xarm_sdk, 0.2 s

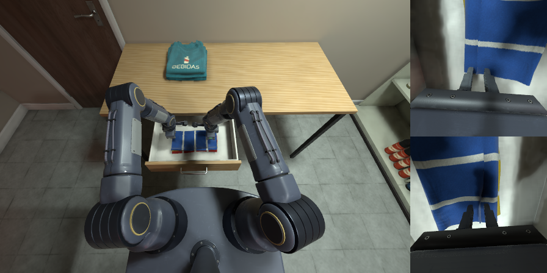R 553 -31 703, 16 0 -99, 99 1 16, 22. L 562 193 699, 16 0 -99, -99 -1 -16, 22. Base. Head 0 60. Camera 41 1 1592, 49 0 -87, 0 -100 0
right.set_servo_cartesian([552.6, -30.5, 702.6, 170.9, 0.0, 90.5])
right.set_gripper_position(172)
left.set_servo_cartesian([562.4, 192.9, 699.0, -171.0, -0.2, -89.5])
left.set_gripper_position(172)
base.move(0.0, 0.0, 0.0)
head.move(-0.1, 60.3)

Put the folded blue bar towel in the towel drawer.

right.set_servo_cartesian([554.1, -30.2, 702.6, 170.9, 0.0, 90.5])
right.set_gripper_position(102)
left.set_servo_cartesian([564.2, 193.4, 699.1, -171.0, -0.2, -89.5])
left.set_gripper_position(102)
head.move(0.0, 60.3)
